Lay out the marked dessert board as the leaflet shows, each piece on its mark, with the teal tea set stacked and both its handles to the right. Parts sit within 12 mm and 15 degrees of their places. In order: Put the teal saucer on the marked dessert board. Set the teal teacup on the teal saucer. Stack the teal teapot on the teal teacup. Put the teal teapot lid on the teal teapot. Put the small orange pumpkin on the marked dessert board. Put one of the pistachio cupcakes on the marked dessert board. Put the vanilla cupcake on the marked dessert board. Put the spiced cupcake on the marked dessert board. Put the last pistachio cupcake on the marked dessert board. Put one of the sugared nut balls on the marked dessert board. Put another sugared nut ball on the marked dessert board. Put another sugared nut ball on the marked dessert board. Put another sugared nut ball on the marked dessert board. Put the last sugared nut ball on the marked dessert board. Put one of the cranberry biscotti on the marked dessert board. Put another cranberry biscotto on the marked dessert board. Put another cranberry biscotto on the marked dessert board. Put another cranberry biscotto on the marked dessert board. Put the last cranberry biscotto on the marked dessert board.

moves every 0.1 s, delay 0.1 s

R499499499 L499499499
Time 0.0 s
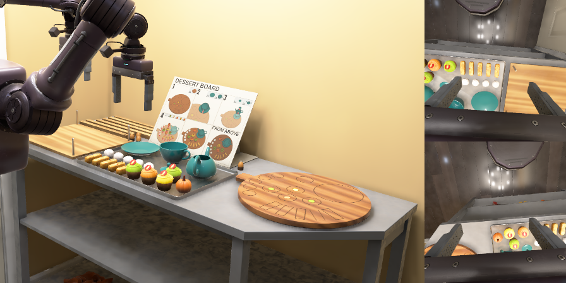C517 R452588615500600500422500562110e449519539 L392587702500600500421500562110e325519665

R499498499 L499498499
R499495499e500495503 L499495499e503496501
R499490500e501490503 L499491499e502491501
R499486500e501486503 L499486499e502487501
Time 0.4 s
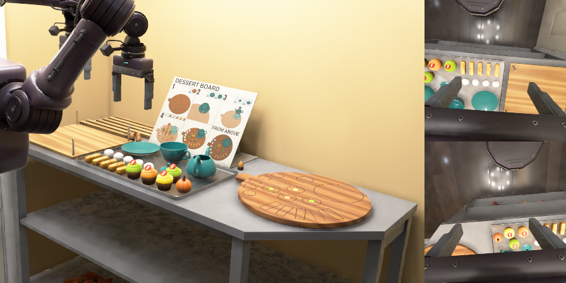C517 R452586615500600500421500562110e449518539 L392585702500600500421500562110e325518664

R499482499e501482502 L498482500e503484501
R499478499e499479502 L499478500e503480500
R498474499e498477503 L499475499e504479498
R498474499e498478503 L499474499e505479498
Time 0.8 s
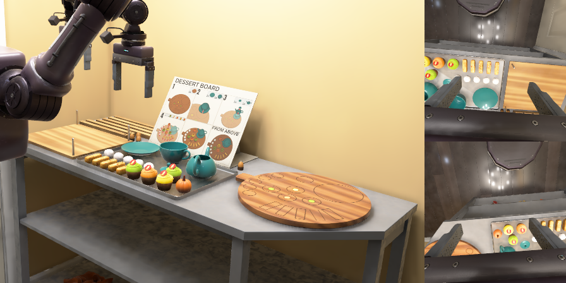C517 R452578616500600500421500562110e449511539 L392576702500600500421500562110e325510664

R499478499e499479503 L499478499e504480499
R499480499e500480503 L499480499e503481500
R499480500e500480503 L499480499e503481501
R499479500e500480503 L499479499e503481501
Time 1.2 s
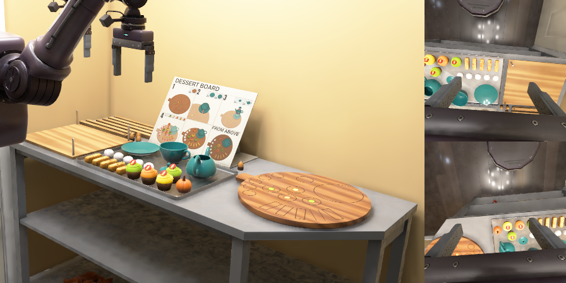C517 R452569615500600500421500562110e448501539 L392568702500600500421500562110e326501663

R499480499e501480503 L498480499e502481501
R499480499e501480502 L498480499e503481500
R499480499e501480503 L499480499e503481500
R499480499e501480503 L499481499e503481501
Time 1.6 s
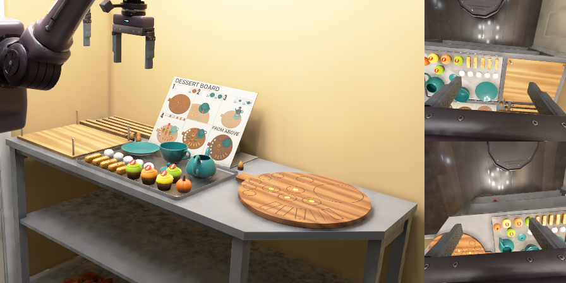C517 R452559616500600500421500562110e448492539 L392557702500600500421500562110e326492664

R499480499e500480503 L499480499e503481501
R498480499e500480502 L499480499e503481501
R498479499e500480503 L499479499e503481501
R499480499e501480503 L498480499e503481501
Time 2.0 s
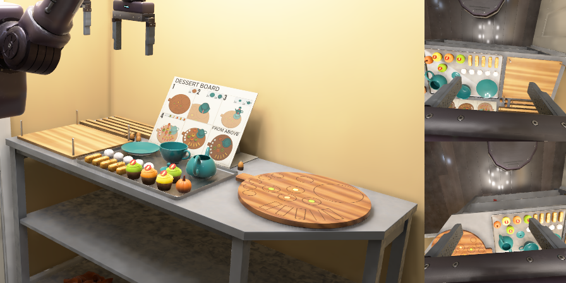C517 R452551615500600500421500562110e448483539 L392550702500600500421500562110e326483664

R499480499e501480503 L498480499e503481501
R499480499e501480503 L499480499e503481501
R499478500e500479503 L499479499e504480500
R499479500e500479503 L499479499e503480500
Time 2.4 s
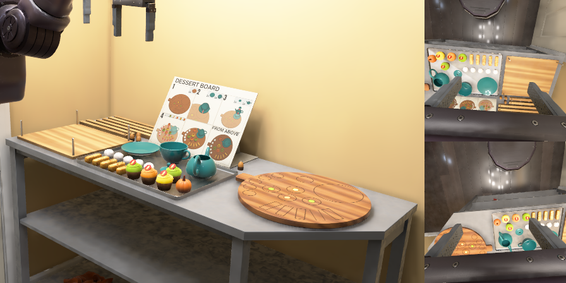C517 R452542615500600500421500562110e449474539 L392541702500600500421500562110e325474664

R498479499e500479503 L499478499e504480500
R498480499e501480503 L498480499e503481501
R499479499e500480503 L498480499e503481501
R499479499e500480503 L499480499e504481501
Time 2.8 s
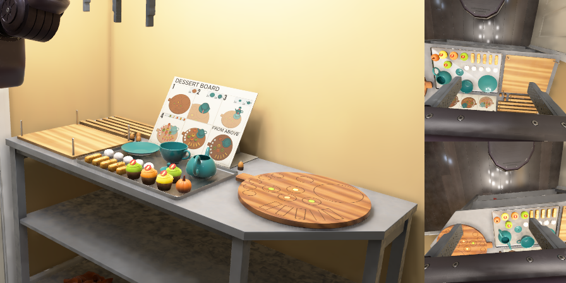C517 R452532616500600500421500562110e448465539 L392530702500600500421500562110e325465664

R499481499e501480503 L499481499e503481501
R499486499e504482502 L499486499e501483504
R499491499e503487502 L499490500e502488504
R498495499e501494503 L499495500
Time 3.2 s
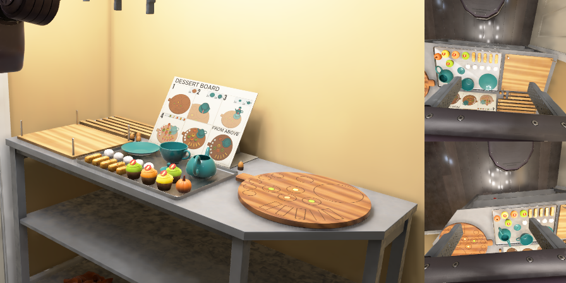C517 R452524615500600500422500562110e449456539 L392523702500600500421500562110e325456664

hold
L498499499
hold
hold
B500500501
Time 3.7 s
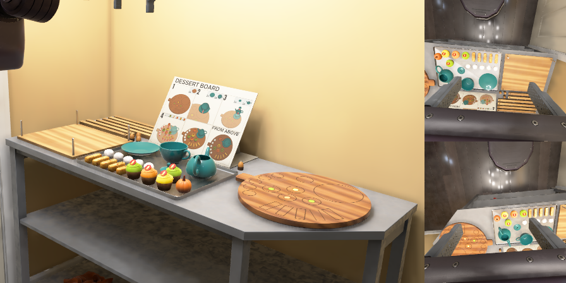C517 R452524615500600500421500562110e449455539 L392523702500600500421500562110e325455665

B502497506
R499499500 B505491516
B509485528
B512481538
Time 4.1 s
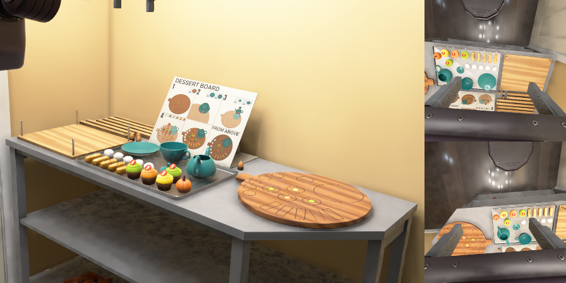C517 R452523618500600500420500560110e452455541 L390522703500600500420500560110e325455664

B515476547
B518472555
B521468562
B523466568
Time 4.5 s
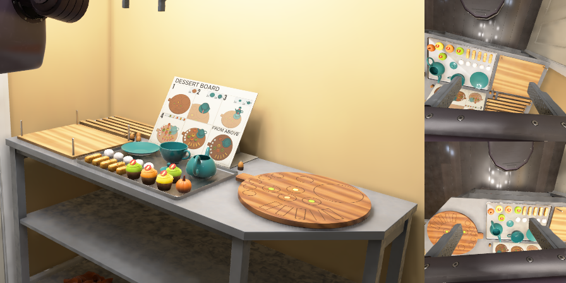C517 R457524629500600500414500550110e467455555 L385523706500600500413500550110e325455658

B524464573
B525462575
B526461577
B526462577
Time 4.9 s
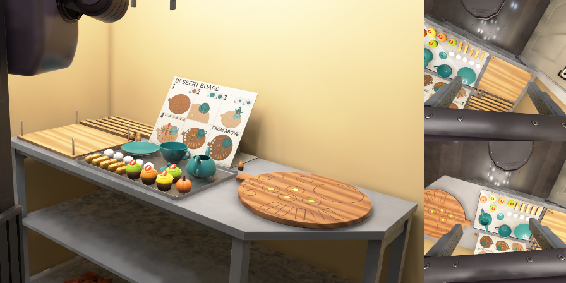C517 R461524652500600500404500528110e488455581 L373523710500600500404500528110e325455650

B525463575
B524465571
B522467565
B519470559
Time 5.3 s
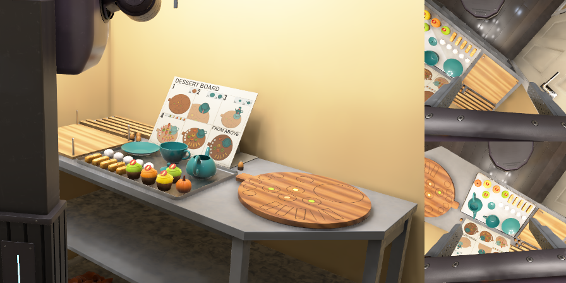C517 R460524676500600500400500505110e502455612 L361523711500600500400500505110e328455641

B517474553
B514478544
B511482534
B507488523
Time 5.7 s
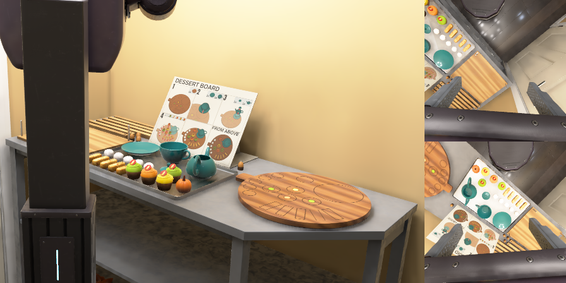C517 R456524692500600500401500488110e508455635 L352522710500600500401500488110e331455635

B504494513
hold
hold
hold
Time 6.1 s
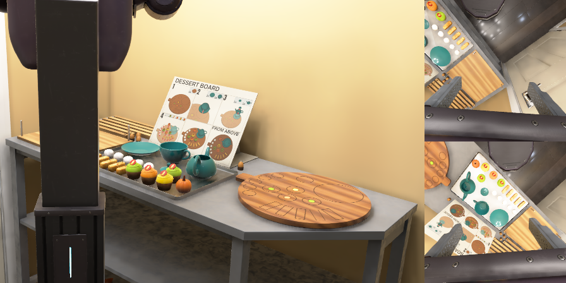C517 R454524696500600500401500483110e508455642 L350523709500600500401500483110e332454634

hold
hold
hold
hold
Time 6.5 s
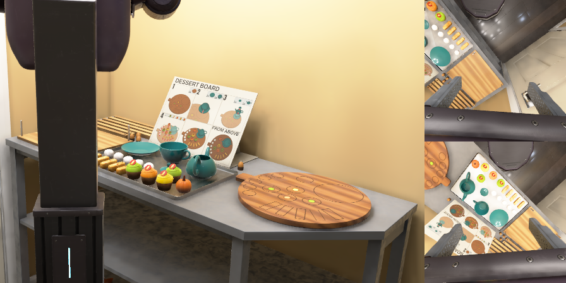C517 R453524695500600500401500483110e508455642 L349522709500600500401500483110e332455634

hold
hold
hold
R501500499
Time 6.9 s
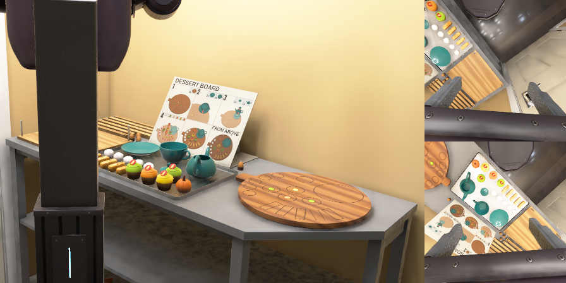C517 R454524696500600500401500483110e508455642 L349523709500600500401500483110e332455634

R504501502501499501500 L500500499
R508502504502499502500
R512504505504498504500
R516506507505497505500
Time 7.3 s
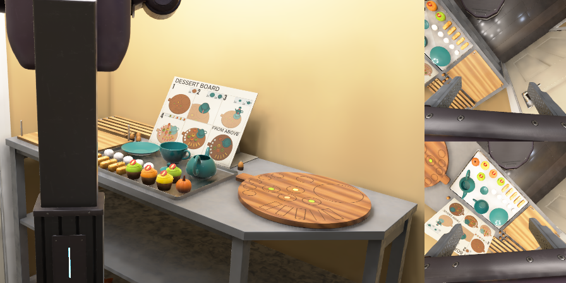C517 R455524697498600501402499482110e510456642 L349523709500600500401500483110e332455634

R519508508505497506500
R519511509506496507500e524520492
R517515509508495508500e527524490
R514517509509495508500e528529491
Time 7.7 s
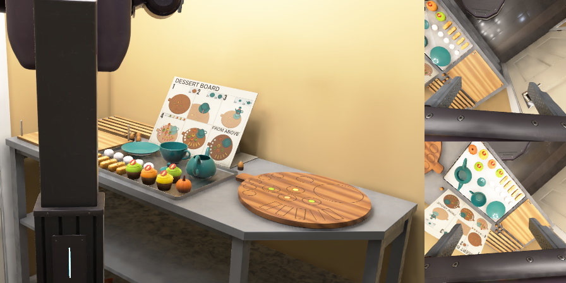C517 R463528701488599509403491477110e522464638 L350523709500600500401500483110e332455634

R509519509509494509500e528535493
R504522508510493510500e525539494
R497522508511493510500
R490521506511493511500
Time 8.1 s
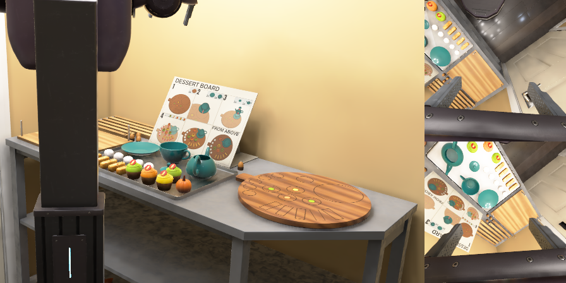C517 R468537706472594520408480466110e535480634 L350523709500600500401500483110e332455634

R484519504511492511500e515545498
R478516504511492511500
R473513502511493510500
R470510500510493510500
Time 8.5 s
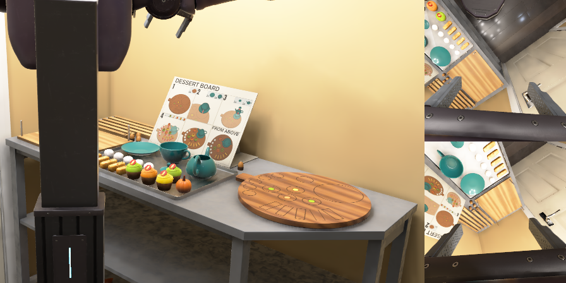C517 R462545709456585529416473453110e542502633 L350522709500600500401500483110e332455634

R469506499509494509500
R471502498509495508500e499528505
R474500497508495508500e497532506
R477498496506496507500e497525504
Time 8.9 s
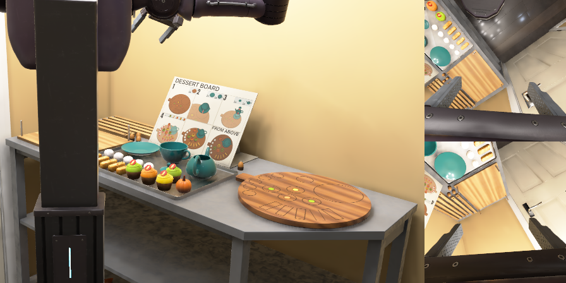C517 R448550710440571536427469439110e543518635 L350523709500600500401500483110e332455634

R484499496504497504500e497515505
R489498497503498503500e498509503
R495498497
R499499497
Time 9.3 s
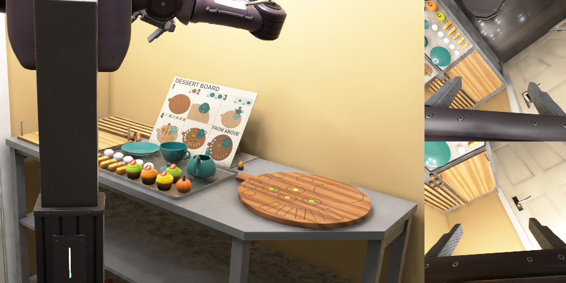C517 R440549709432563537433467434110e542527637 L350523709500600500401500483110e332455634

hold
hold
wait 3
R500499496
R500499495
